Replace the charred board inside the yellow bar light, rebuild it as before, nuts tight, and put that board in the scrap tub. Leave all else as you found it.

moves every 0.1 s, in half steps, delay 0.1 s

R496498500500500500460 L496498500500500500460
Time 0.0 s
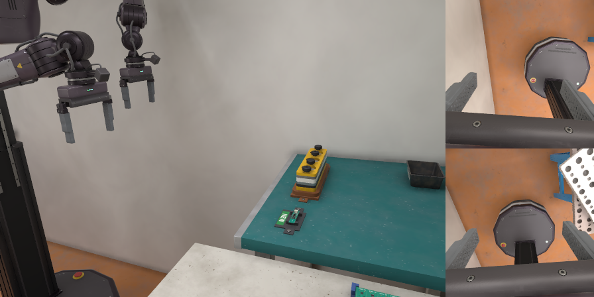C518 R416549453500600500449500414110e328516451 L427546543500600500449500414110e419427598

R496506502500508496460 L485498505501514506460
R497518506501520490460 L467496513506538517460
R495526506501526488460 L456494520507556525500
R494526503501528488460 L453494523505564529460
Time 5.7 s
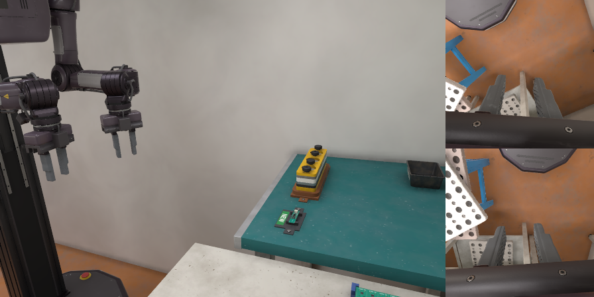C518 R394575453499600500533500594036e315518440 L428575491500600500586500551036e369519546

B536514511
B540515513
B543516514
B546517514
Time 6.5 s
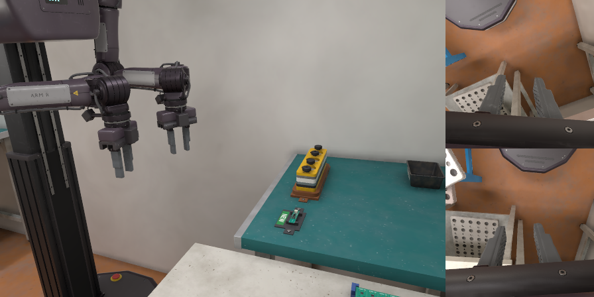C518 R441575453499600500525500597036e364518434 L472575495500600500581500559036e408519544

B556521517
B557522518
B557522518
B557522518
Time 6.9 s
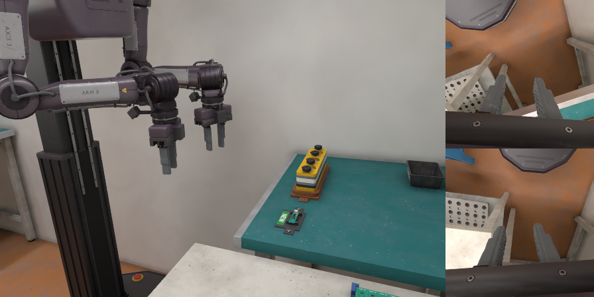C518 R471575455499600500519500598036e395518432 L499575499500600500578500563036e433519545

B557522518
B556522517
B555521517
B553520517
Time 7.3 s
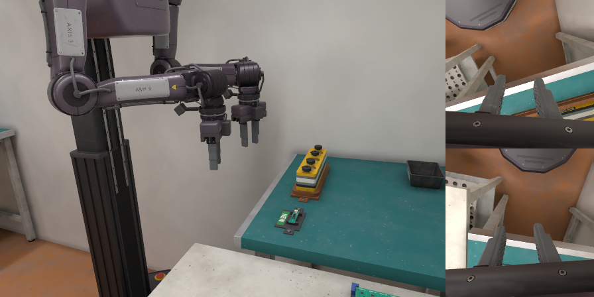C518 R501575460499600500514500599036e426518432 L527575504500600500574500567036e458519547

B551519516
B549518515
B547517514
B543516513
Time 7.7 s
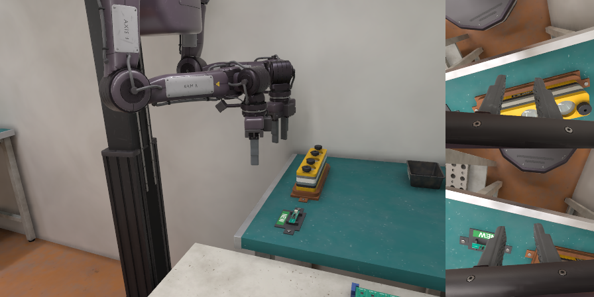C518 R526575464499600500509500600036e453518433 L550575510500600500571500571036e479519549

B540515513
B536514512
R496498500 B533513510
B528511508
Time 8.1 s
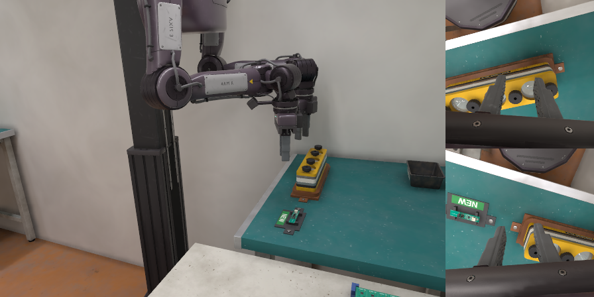C518 R545575469499600500505500600036e473518435 L568575516500600500568500573036e495519552

B524509508
B520507506
B515506505
B510504503
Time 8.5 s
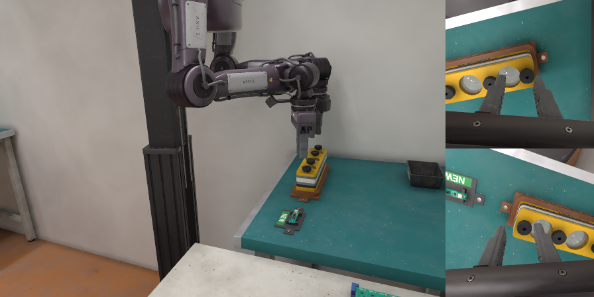C518 R556575472499600500503500600036e484518436 L577575519500600500567500575036e504519554

B506502502
hold
hold
hold
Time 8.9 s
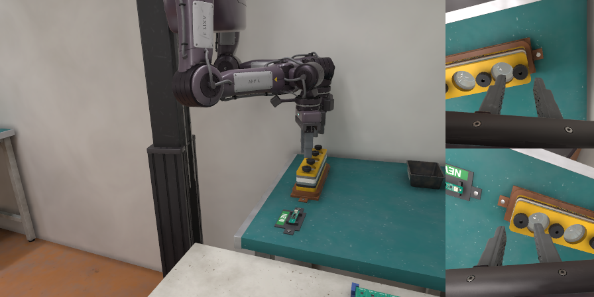C518 R557575472499600500503500600036e486518436 L578575519500600500566500575036e505519554

hold
hold
hold
R498508500e500510500 L498508500e502510500
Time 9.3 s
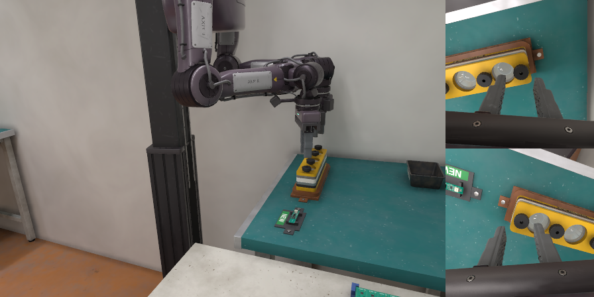C518 R557575472499600500503500600036e486518436 L578575519500600500566500575036e506519554

R496522500e500524500 L496522500e502524500
R496532502e502534500 L496532502e500534498
R498530500e504534498 L498530500e500534496
R500518500e504522498 L500518500e502522496
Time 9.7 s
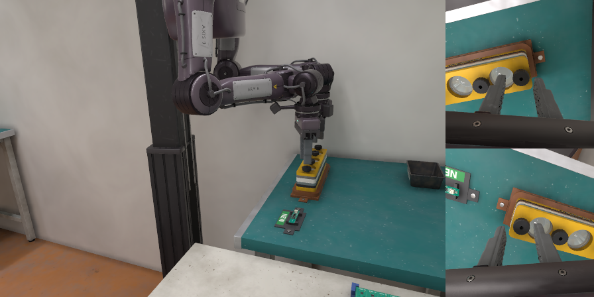C518 R557582472499600500503500600036e486525436 L578582519500600500566500575036e506525554

hold
R498500500
hold
hold
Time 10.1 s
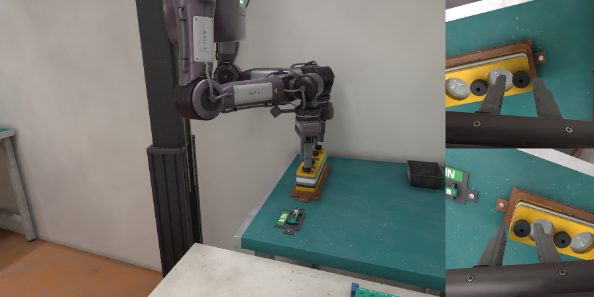C518 R557582472499600500503500600036e486525436 L578582519500600500566500575036e506526554

L498500500
R500502502 L500502500
R504506504 L502506500
R504512504500500498500 L504512500
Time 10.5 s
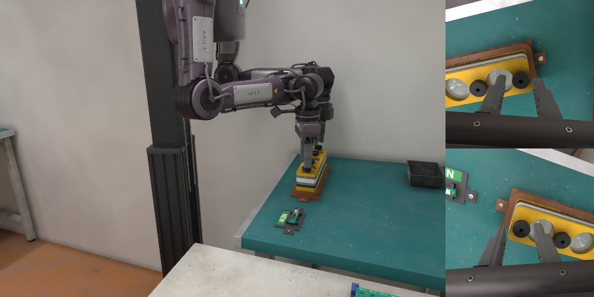C518 R558583472499600500503500600036e486526437 L579583519500600500566500575036e506526554

R502516502 L502514500
R498516502 L500516500
R498516502500500500500 L498516500
R498512500 L498512502
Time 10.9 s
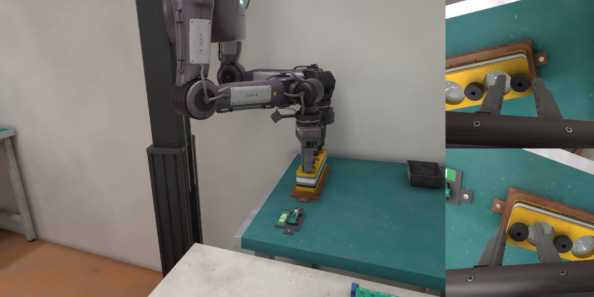C518 R558587473500600500503500600036e484526443 L579587519500600500566500575036e509526558

hold
hold
hold
R498498498500500500479 L498500498498500500479
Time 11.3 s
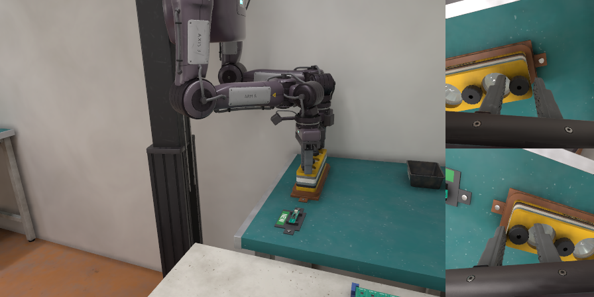C518 R558588473500600500503500600036e483526446 L579588519500600500566500575036e510526561

hold
R500500500
hold
hold
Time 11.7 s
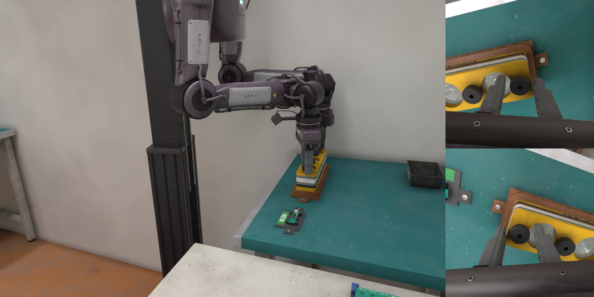C518 R558588473500600500503500600026e483526446 L579588519500600499566501575023e510526561

hold
L498498500
hold
R498498502500500500492 L498498500500500500490
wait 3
L496498500
L496496500
L496496500
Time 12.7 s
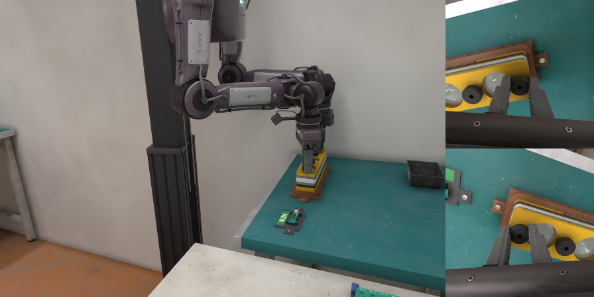C518 R558588473500600500503500600022e483526446 L579588519500600500566501575022e510526561

hold
hold
R498498502500452500500 L496496498500452500500
R498498502500406500500 L496496498500404500500
R498498502502392500500 L494496497500390500500
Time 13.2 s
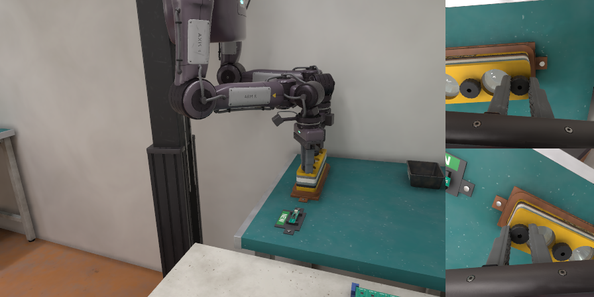C518 R558588473500600499469500595022e481526444 L579588520500600500536501593022e507526562

R498498502502388500500 L494496497500390500500
R498498502502388500500 L496496498500390500500
R498498502502390500500 L496496498500390500500
R498498502502390500500 L496496498500388500500
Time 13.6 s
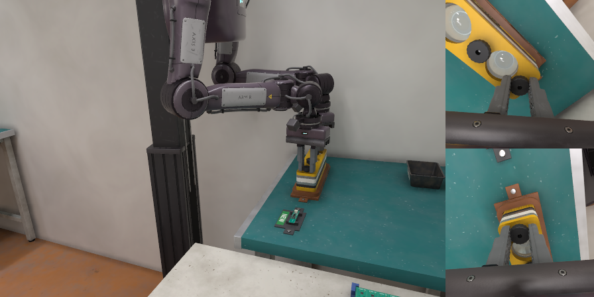C518 R558588473500600499408500538022e477525442 L579588520500600500454500589022e503526563

R498498502502390500500 L496496498500388500500
R498498502502390500500 L496496498500388500500
R498498502502390502500 L496496498500390500500
R498498502500392502500 L496496498500390500500
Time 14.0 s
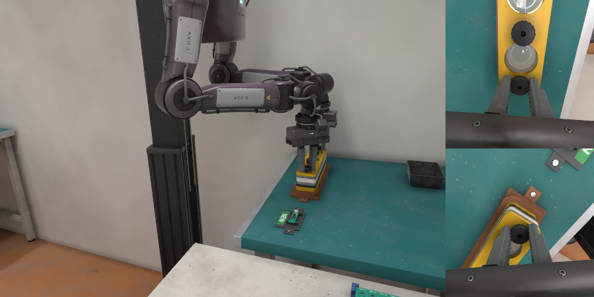C518 R558588473500600500411500455022e474524441 L579588520500600500403500524022e501525565

R496498502500392500500 L494496497500388500500
R496498502500390500500 L494496497500390500500
R498498502500390502500 L496496498500390500500
R498498502500392502500 L496496498500390500500
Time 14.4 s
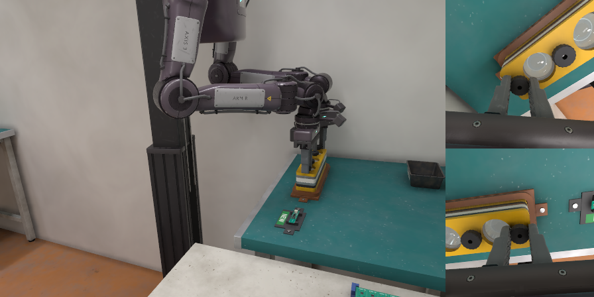C518 R558588473500600500474500403022e473524441 L579588519500600500418500443022e501525565

R498498502500390502500 L496496498500388500500
R498498502500390500500 L496496498500388500500
R498498502500392500500 L496496498500390500500
R498498502500392500500 L496496498500390500500
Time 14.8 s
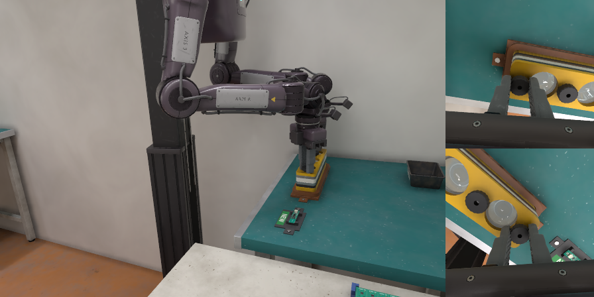C518 R558588473500600500556500417022e475525442 L579588519500600500489500401022e503526564

R498498502500390500500 L496496498500388500500e520504486
R498498502500390500500 L496496498500388500500
R500498502500390500500 L496496498500388500500
R500498502500390500500e535506512 L496496498500388500500
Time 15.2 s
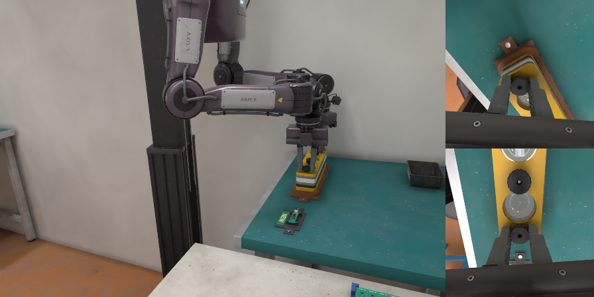C518 R558588473500600500599500487022e478525444 L579588519500600500568500426022e507526561

R498498502500392500500 L496496498500390500500
R500498502500392500500e523502506 L496496498500390500500e509500489
R500498502500390500500e510500505 L496496500500388500500e503500494
R498498502500390500500e506502505 L496496500500388498500e502500496
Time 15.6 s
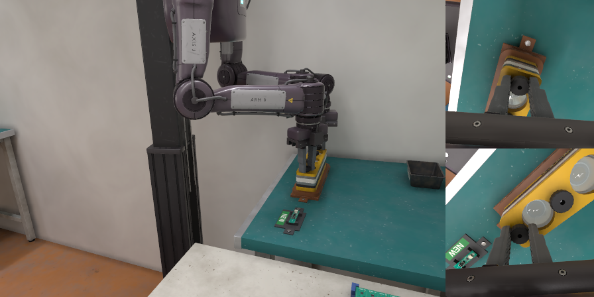C518 R558588473500600500575500566022e483526444 L579588519500600500600500502022e509526559

R498498502500390500500e503502506 L496496498500388500500e502502500
R500498502500392500500e501502508 L496496498500390500500e504500502
R500498502500392500500e501502508 L496496500500390500500e504500500
R498498502500390500500e503500506 L496496500500388500500e504500500
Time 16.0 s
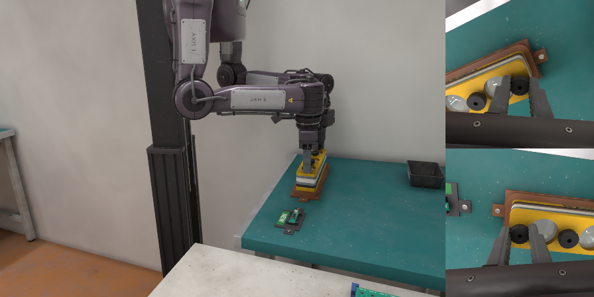C518 R558588473500600500500500600022e483526444 L579588519500600500565500576022e509526559

R498498502500398500514e503500506 L496496500500396500514e504500500
R498498502500438500500 L496496500500436500500
R498498502500478500500 L496496500500478500500
hold
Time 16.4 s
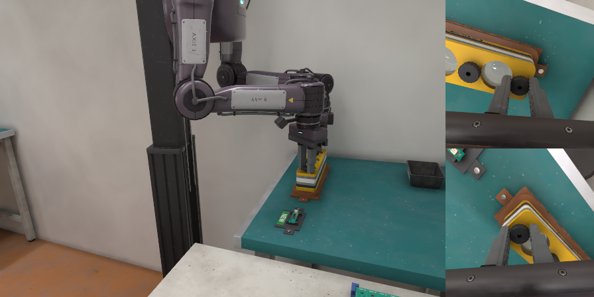C518 R558587473500600500452500588036e483526444 L579587519500600499520501598035e509526558

hold
hold
R500500500500510500500 L500500500500508500500
R500500500500548500500 L500500500500546500500
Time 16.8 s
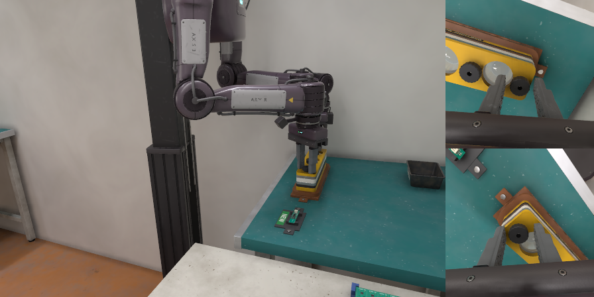C518 R558587473500600500455500589036e483526444 L579587519500600500523500597036e509526559

R498498500500588500500 L498498500500588500500
R496498502500606500500 L496498502500608500500
R496498502500610500500 L496498502500610498500
R498498500500610500500 L498498500500608498500
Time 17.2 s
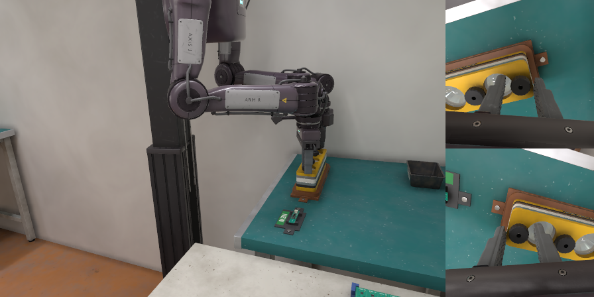C518 R558587473500600500529500596036e478525445 L579587519500600500584500555036e506526563

R500500500500608500500 L500500500500608500500
R498500500498608500500 L500500500500610500500
R498498500498608500500 L498498500500608500500
R498498500500610498500 L498498502500608500500
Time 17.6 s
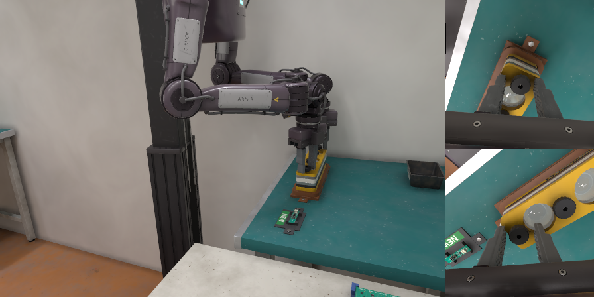C518 R558587473499600500591501542036e475525443 L579587519500600500596500474036e503526565

R498500502500610498500 L498498500500610502500
R498500500498610500500 L498500500500610500500
R500498498498610500500 L498500500498608500500
R500498500500608500500 L498498500500608500500
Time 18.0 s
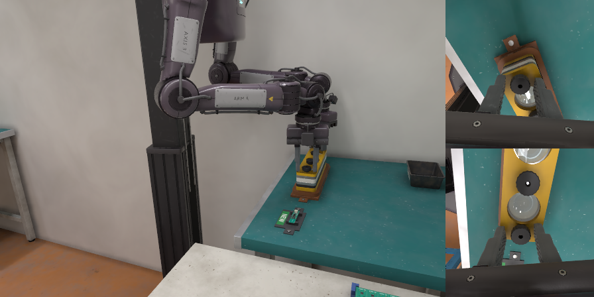C518 R558587473500600500591500458036e474524441 L579588519500600500544500410036e501525565

R498500502500608500500 L498498500500610500500
R498500502500608500500 L500498502500610500500
R498498500500610500500 L498498500500608500500
R498498500500610500500 L498500500500608500500
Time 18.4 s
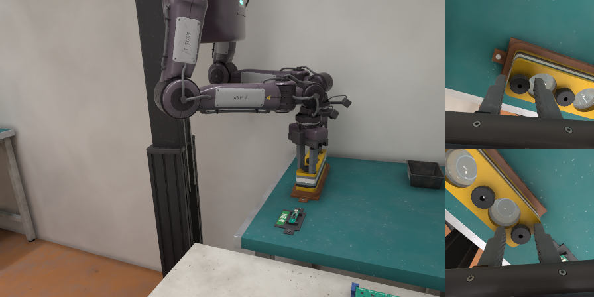C518 R558587473500600500529500404036e474525442 L579587519500600500461500408036e501525565

R498500500500610500500 L498500500500610500500
R500500500500610500500 L498498498500610500500
R500498500498608500500 L498498500500608500500e524504484
R498498500498608500500e527504507 L498500500500608500500
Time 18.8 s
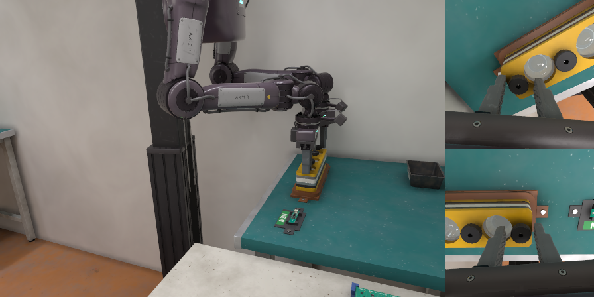C518 R558587473500600500447500415036e477525442 L579587519500600500405500468036e504526563

R498500500500608500500 L500500500500610500500
R498498500500610500500 L498498502502610500500
R498498500500610500500 L498498502502608500500e520504486
R498500500500608500500e516504506 L498498500500608502500e513502487
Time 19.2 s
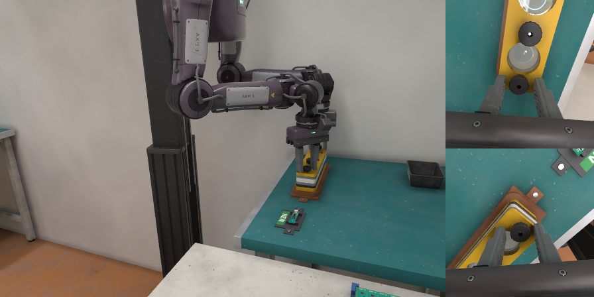C518 R558587473500600500401500484036e482526445 L579587520501600500414500550036e509526561

R496500500500608500500e506500501 L496500498500610502500e505500492
R498498498500610500500e504500498 L498498498500610500500e502500500
R498498500500610500500e504500498 L498498500500610500500e502500500
R498498500500610500500e502500500 L498498500500610500500e500500500
